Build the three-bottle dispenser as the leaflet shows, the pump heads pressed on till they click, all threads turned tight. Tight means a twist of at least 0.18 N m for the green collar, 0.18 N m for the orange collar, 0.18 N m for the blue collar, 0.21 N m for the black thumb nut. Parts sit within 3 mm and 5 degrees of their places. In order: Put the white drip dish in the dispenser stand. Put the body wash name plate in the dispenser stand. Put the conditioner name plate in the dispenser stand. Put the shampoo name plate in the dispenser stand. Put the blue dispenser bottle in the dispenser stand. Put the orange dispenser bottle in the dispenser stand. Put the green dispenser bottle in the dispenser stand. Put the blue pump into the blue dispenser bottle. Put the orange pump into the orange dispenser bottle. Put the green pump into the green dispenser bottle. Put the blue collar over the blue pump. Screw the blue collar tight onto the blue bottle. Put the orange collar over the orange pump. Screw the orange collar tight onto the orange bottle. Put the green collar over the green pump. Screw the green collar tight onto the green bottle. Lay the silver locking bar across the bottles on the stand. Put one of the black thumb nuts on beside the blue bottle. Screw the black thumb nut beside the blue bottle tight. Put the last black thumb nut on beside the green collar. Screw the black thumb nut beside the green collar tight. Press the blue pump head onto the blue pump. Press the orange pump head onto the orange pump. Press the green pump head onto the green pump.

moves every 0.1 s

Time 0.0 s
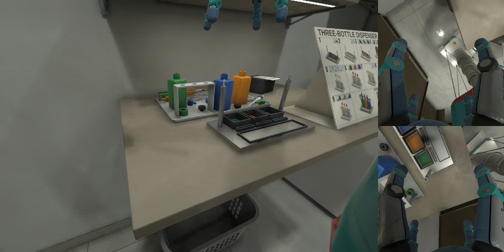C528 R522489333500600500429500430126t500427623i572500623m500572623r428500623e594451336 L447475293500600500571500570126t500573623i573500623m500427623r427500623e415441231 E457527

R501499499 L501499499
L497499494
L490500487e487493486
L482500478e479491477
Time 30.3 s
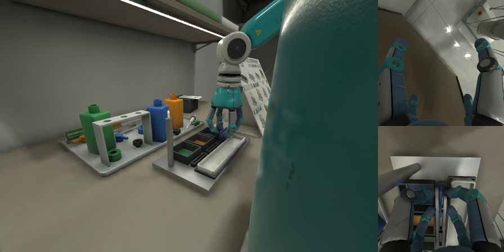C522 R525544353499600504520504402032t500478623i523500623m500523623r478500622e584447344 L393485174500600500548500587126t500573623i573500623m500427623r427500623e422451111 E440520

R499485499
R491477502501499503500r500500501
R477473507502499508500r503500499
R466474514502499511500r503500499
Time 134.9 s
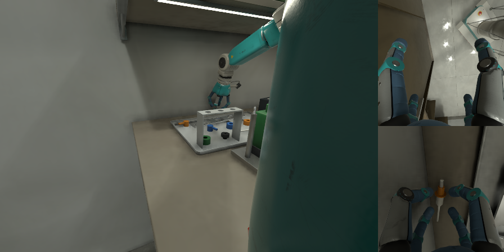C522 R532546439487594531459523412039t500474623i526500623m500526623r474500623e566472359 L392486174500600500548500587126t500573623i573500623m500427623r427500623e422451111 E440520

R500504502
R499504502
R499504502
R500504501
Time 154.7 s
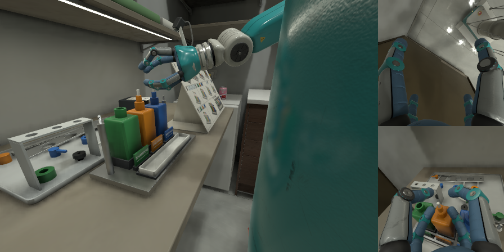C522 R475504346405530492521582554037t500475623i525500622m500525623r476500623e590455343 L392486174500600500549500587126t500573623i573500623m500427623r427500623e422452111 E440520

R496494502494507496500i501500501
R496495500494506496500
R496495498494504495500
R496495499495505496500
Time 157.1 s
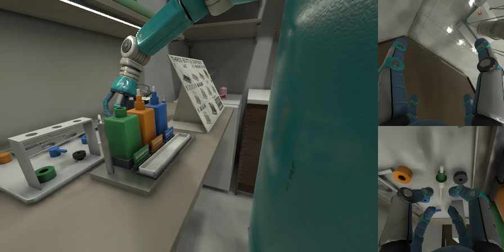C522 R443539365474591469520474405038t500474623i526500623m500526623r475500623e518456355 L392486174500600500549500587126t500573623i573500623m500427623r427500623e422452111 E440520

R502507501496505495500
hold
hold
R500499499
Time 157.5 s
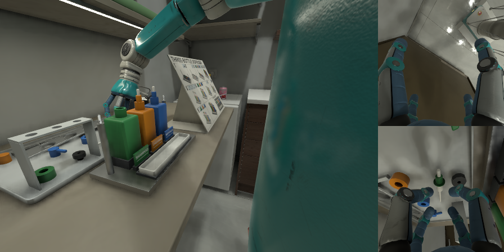C522 R443540365475591468516471406038t500474623i526500623m500526623r475500623e516458354 L392486174500600500549500587126t500573623i573500623m500427623r427500623e422452111 E440520

R499502500501499500500
R499505501501498500500
R499509501
R500512500
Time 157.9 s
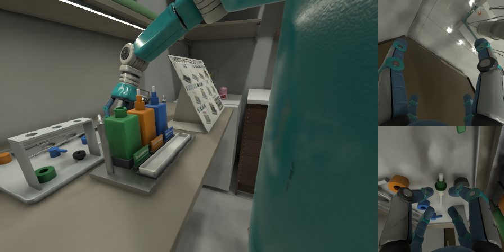C522 R442543365476592468518472406038t500474623i526500623m500526623r475500623e514460354 L392486174500600500549500587126t500573623i573500623m500427623r427500623e422452111 E440520

R500514500
R500514500
R501512500
R501508500
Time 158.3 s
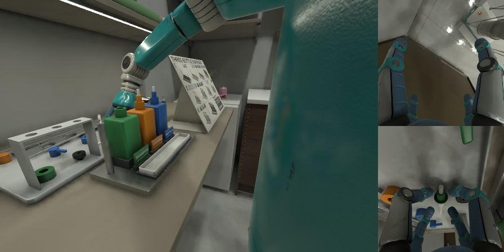C522 R443549365476592468518472406038t500474623i526500623m500526623r475500623e513464354 L392486174500600500549500587126t500573623i573500623m500427623r427500623e422452111 E440520

R500503499
hold
R501499499
hold
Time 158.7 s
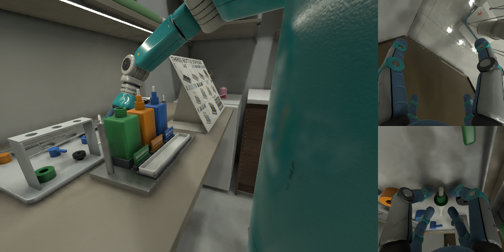C522 R442550365476592468518472406038t500474623i526500623m500526623r475500623e513465354 L392486174500600500549500587126t500573623i573500623m500427623r427500623e422452111 E440520

hold
hold
Rt500504500i495500500m500495500r504500500
hold
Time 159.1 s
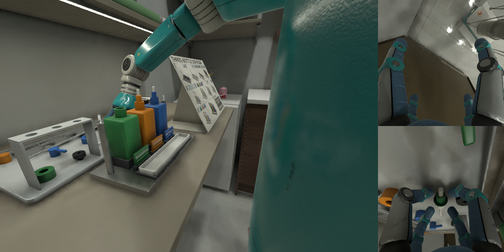C522 R442550365476592468518472406035t500476623i524500623m500524623r476500623e513465354 L392486174500600500549500587126t500573623i573500623m500427623r427500623e422452111 E440520

Rt500504500i495500500m500495500r504500500
Rt500504500i495500500m500495500r504500500
Rt500504500i495500500m500495500r504500500
Rt500504500i495500500m500495500r504500500
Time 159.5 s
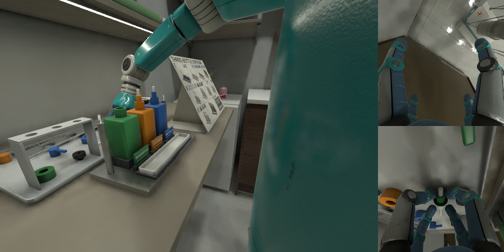C522 R442550365476592468518472406024t500481623i518500623m500519623r480500623e513465354 L392486174500600500549500587126t500573623i573500623m500427623r427500623e422452111 E440520

Rt500504500i494500500m500495500r505500500
Rt500504500i494500500m500495500r505500500
Rt500499500i499500499m500495500r505500500
Rm500494500r505500500
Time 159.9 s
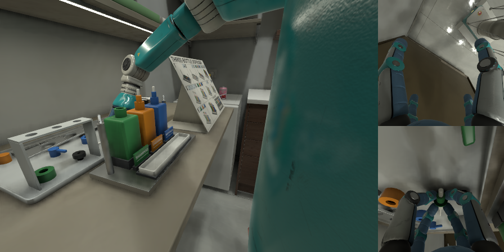C522 R442550365476592468518472406018t500482623i516500624m500514624r485500623e513465354 L392486174500600500549500587126t500573623i573500623m500427623r427500623e422452111 E440520

Rt500501500i498500499m500498500r501500500
Rt500506498i490500497m500494497r506500497
Rt500510496i485500493m500488492r512500493
Rt500512494i482500491m500484490r516500491
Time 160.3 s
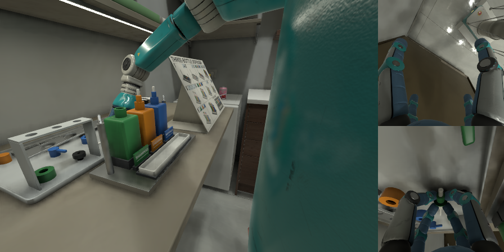C522 R442550365476592468518472406016t500483623i515500624m500513623r485500623e513465354 L392486174500600500549500587126t500573623i573500623m500427623r427500623e422452111 E440520

Rt500511495
Rm500485492r515500492
R501501500
hold
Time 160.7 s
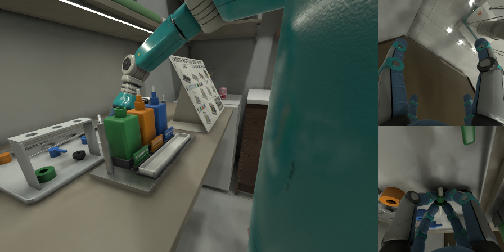C522 R442550365476591468518472406015t500484623i515500624m500512622r486500623e513465355 L392486174500600500549500587126t500573623i573500623m500427623r427500623e422452111 E440520

hold
hold
R501491499502499499500
R502480497505498498500
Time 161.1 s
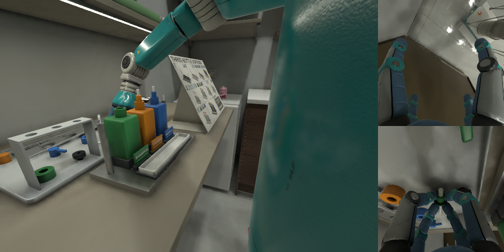C522 R443548365477592469519473406014t500484623i515500624m500511622r488500622e513464354 L392486174500600500549500587126t500573623i573500623m500427623r427500623e422452111 E440520

R506469491513497494500
R510461484520495490500t500510495i485500492m500492496r505500497e505453490
R513456478524493488500t500509495i486500493m500495497r503500499e507453487
R515456476526492487500t500510494i484500491m501493496r504500498e507459486
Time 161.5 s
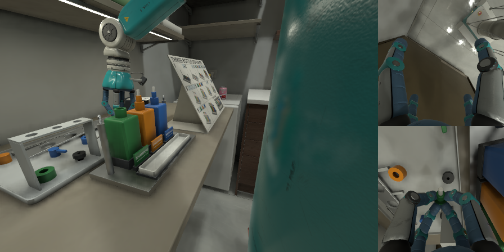C522 R448532358491600497525500403012t500484623i514500623m500509621r490500621e516446351 L392486174500600500549500587126t500573623i573500623m500427623r427500623e422451111 E440520

R516457474525493488500t500512494i482499490m501492495r506499497e505468487
R514457472524493489500i482499490m501491495r506499497e503474488
R513458470523493489500t500511495i483499491m501491495r506499497e497476485
R512459468522493490500i483499491m501492495r506499497e490473478
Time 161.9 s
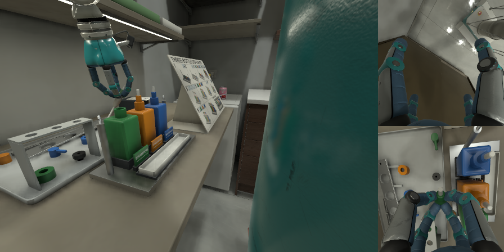C522 R454514347504594533538529412012t500484623i514500623m500509621r490500621e517433345 L392486174500600500549500587126t500573623i573500623m500427623r427500623e422452111 E440520

R511459466522493490500i483499491m502492496r506499498
R511460465521493490500i483498491m502492496r505498498
R511462465521493489500i483498491m502492496r505498498
R512464465522493489500i483498490m502492495r505498497
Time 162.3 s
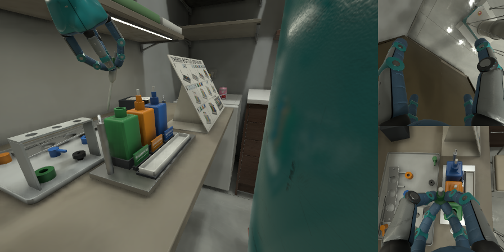C522 R460497334512577563552549430012t500484623i514500623m500509621r491500621e511421331 L392486174500600500549500587126t500573623i573500623m500427623r427500623e422452111 E440520

R512470466523492489500i483498490m503492495r505498497
R511479470521493489500i483498490m503492495r505498497
R507494481515495492500t501510495i485498492m503494497r502498499
R503505492508497495500t501508496i487498494m503497499r500498501
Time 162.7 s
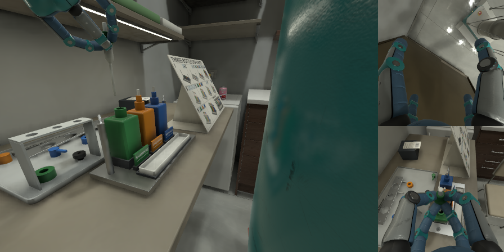C522 R464490324513555582565558451012t500484623i514500623m500509621r490500621e503414316 L392486174500600500549500587126t500573623i573500623m500427623r427500623e422452111 E440520

R502506498i487498494m503497499r500497501
Rt501509495i486497493m503497498r500497500
R501500499t501510495i485497492m503496498r501497499
Ri485497492m503496498r501497499
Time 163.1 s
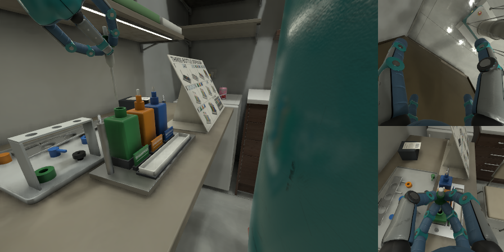C522 R464491324513554583566558452012t500484623i514500623m500509622r489500621e500415314 L392486174500600500549500587126t500573623i573500623m500427623r427500623e422452111 E440520

Rt501509496i486497493m503497499r501497500
Ri486497493m503497498r501497500
R500499500t501509496i486497493m503497498r501497500
Ri486497492m503497498r501497499
R500499500501500500500i486497493m503497499r501497500
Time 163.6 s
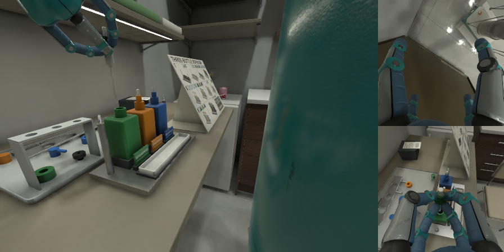C522 R464492324513554583566558452013t500484623i514500623m500510621r489500622e500415314 L392486174500600500549500587126t500573623i573500623m500427623r427500623e422452111 E440520

Ri486497493m504497499r501497500
R501499500i487497493m504497499r501497500
Ri486497493m504497499r501497500
R502500502499501500500i486497493m504497499r501497500
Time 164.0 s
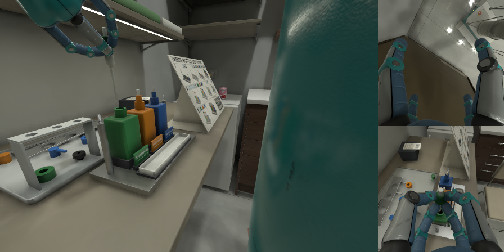C522 R464492324513554583566558452013t500484623i514500623m500510622r489500622e500415314 L392486174500600500549500587126t500573623i573500623m500427623r427500623e422452111 E440520

R502501505497502500500i486497493m504497498r501497499
R502506505496502500500i486497493m504497498r501497499
R502512503i486496493m504497498r501497499
R501519500i486496493m504497499r501497500e489508499
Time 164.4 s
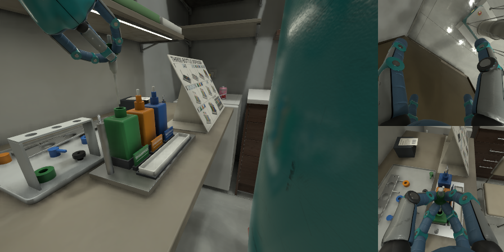C522 R464495326515557581564556448013t500484623i514500623m500510621r489500622e500417317 L392486174500600500549500587126t500573623i573500623m500427623r427500623e422452111 E440520

R500526499i486496493m504497499r501497500e484512497
R500529499i486496493m504497499r501497500
R501530500i486496493m504497498r501497499
R501525500i486496493m504497498r501497499
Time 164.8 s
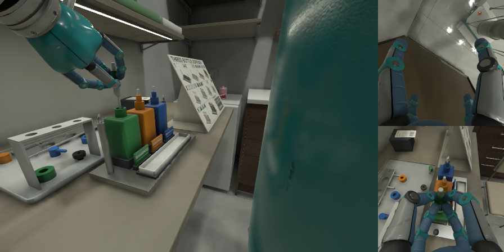C522 R464507326515557581565556448013t500484623i514500623m500510622r489500622e493423316 L392486174500600500549500587126t500573623i573500623m500427623r427500623e422452111 E440520

R501517499i486496493m504497498r501497499
R500508499i486496493m504497499r501497500
R501503500i486496493m504497499r501497500
R501500500i486496493m504497499r501497500
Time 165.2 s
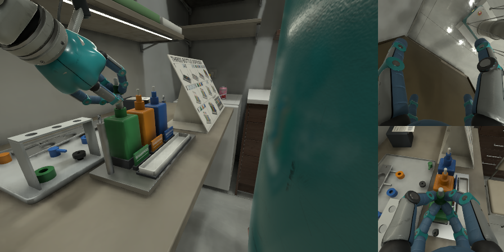C522 R464513326515557581565556448013t500484623i514500623m500510622r489500622e490427316 L392486174500600500549500587126t500573623i573500623m500427623r427500623e422452111 E440520

Ri486496493m504497498r501497499
Ri486496493m504497498r501497499
Ri486496493m504497498r501497499
Ri486496493m504498499r501497500
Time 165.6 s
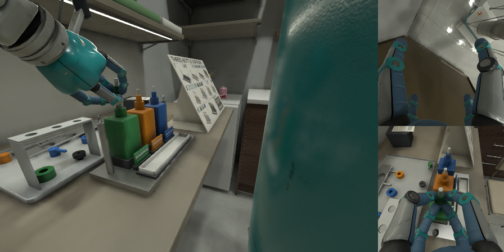C522 R464513325515557581565556448013t500484623i514500623m500510621r489500621e490427316 L392486174500600500549500587126t500573623i573500623m500427623r427500623e422452111 E440520

R501497500i487496493m504498499r501497500
Ri487496493m504497499r501497500
Ri487496493m504497499r501497500
R501499499i487496493m504497499r501497500
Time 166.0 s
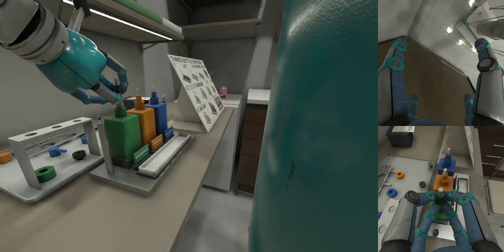C522 R464512326515557581565556448013t500484623i514500623m500510622r489500622e490426316 L392486174500600500549500587126t500573623i573500623m500427623r427500623e422452111 E440520

Ri486496493m504497499r501497500
Ri486496493m504497498r501497499
R501501500i487496493m504497498r501497499
R501503500i487496493m504497498r501497499
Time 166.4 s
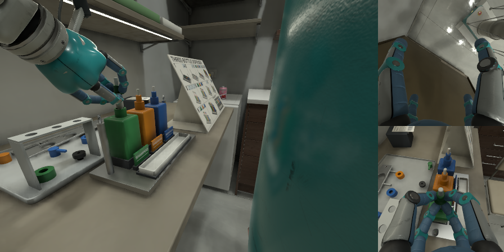C522 R464513325515557581565556448013t500484623i514500623m500510621r489500622e490427316 L392486174500600500549500587126t500573623i573500623m500427623r427500623e422452111 E440520

R500503500i486496493m504498499r501497500
R500503499i486496493m504498499r501497500
R501503499i487496493m504498499r501497499
R501503500i487496493m504497499r501497499
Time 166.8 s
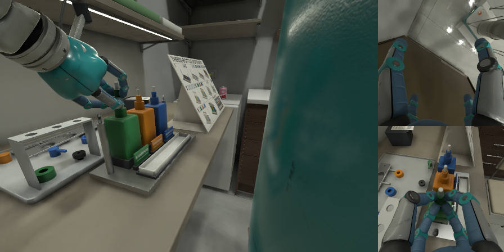C522 R464515325515557581565556448013t500484623i514500623m500510621r489500622e489428316 L392486174500600500549500587126t500573623i573500623m500427623r427500623e422452111 E440520

Ri487496493m504497499r501497499
Ri487496494m504497499r501497500
Ri487496493m504497499r501497500
Ri486496493m504497499r501497500
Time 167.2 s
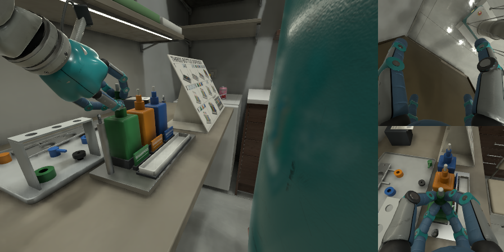C522 R464515326515557581565556448013t500484623i514500623m500510622r489500621e488428316 L392486174500600500549500587126t500573623i573500623m500427623r427500623e422452111 E440520

Rt500507497i489497495m503498499r501498500
Rt500502499i496499499m501499500r500499500
Rt500499500i501500500m500501500r499500500
Rt500498500i502500500m500502500r497500500
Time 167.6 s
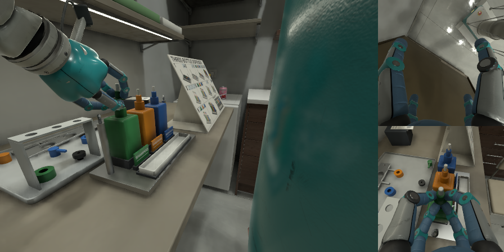C522 R464515325515557581565556448014t500482623i515500624m500510622r489500622e488428316 L392486174500600500549500587126t500573623i573500623m500427623r427500623e422452111 E440520

Rt500497500i503500499m500504500r496500500
Rt500496499i504500499m500505500r495500500
Rt500488499i514500499m500516501r486500501
Ri513500500m500516501r486500501
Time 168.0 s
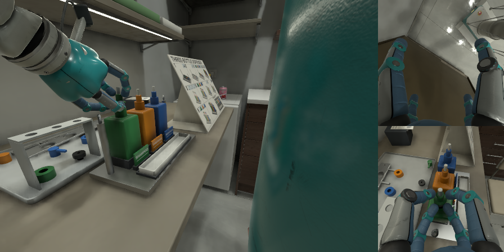C522 R464515325515557581565556448026t500477623i521500623m500516622r483500622e488428316 L392486174500600500549500587126t500573623i573500623m500427623r427500623e422452111 E440520

Rt500493500i509500500r488500501
Rr493500501
Rm500504500
hold
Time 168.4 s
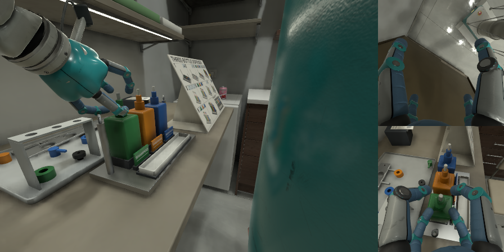C522 R464515325515557581565556448045t500470623i529500623m500528623r471500623e488428316 L392486174500600500549500587126t500573623i573500623m500427623r427500623e422452111 E440520

R501497499
R501491499t500501500
R501485500
R501481500
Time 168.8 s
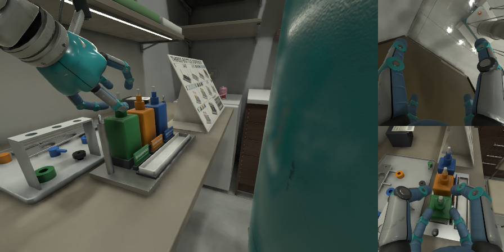C522 R464512325515557581564556448046t500470623i529500623m500530623r471500623e490426316 L392486174500600500549500587126t500573623i573500623m500427623r427500623e422452111 E440520

R501481499
R500488499
R500495500
hold
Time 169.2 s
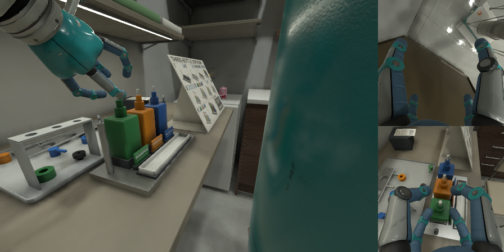C522 R464507325515557581565556448046t500471623i529500623m500530623r471500623e493423316 L392486174500600500549500587126t500573623i573500623m500427623r427500623e422452111 E440520

hold
R502495500497501501500
R502491500492502503500
R504490500485504505500
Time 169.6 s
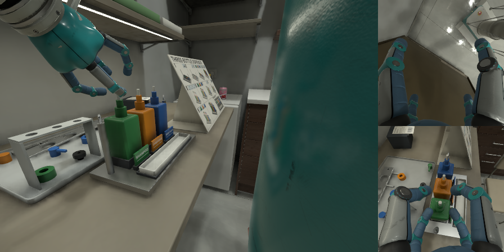C522 R465506325515562577563554444046t500471623i529500623m500530623r471500623e496422319 L392486174500600500549500587126t500573623i573500623m500427623r427500623e422452111 E440520

R507492501479506507500
R509493502475507509500e544496533
R511493502474507510500
R512493501473507510500
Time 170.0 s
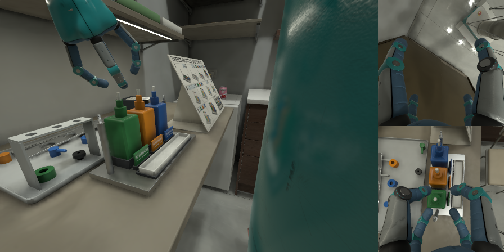C522 R468504325513586549551537422046t500471623i529500623m500530623r471500623e514420333 L392486174500600500549500587126t500573623i573500623m500427623r427500623e422452111 E440520

R513495502473507510500
R513496503474507510500
R513497502477506508500
R510497501482505506500
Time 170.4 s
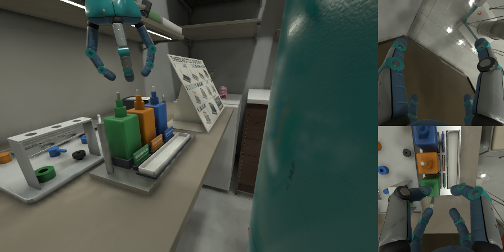C522 R473502325504599512539509408046t500471623i529500623m500530623r471500623e535427346 L392486174500600500549500587126t500573623i573500623m500427623r427500623e422451111 E440520

R507497500488504504500
R503498500494502503500
hold
hold
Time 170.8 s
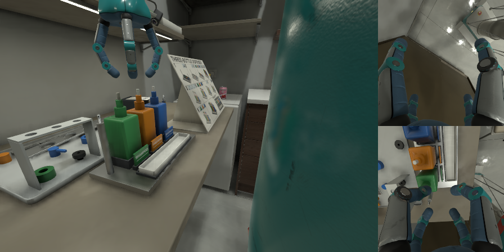C522 R474502325499600500536500407046t500471623i529500623m500530623r471500623e541431349 L392486174500600500549500587126t500573623i573500623m500427623r427500623e422452111 E440520

R501499499500500499500
hold
hold
B500500501
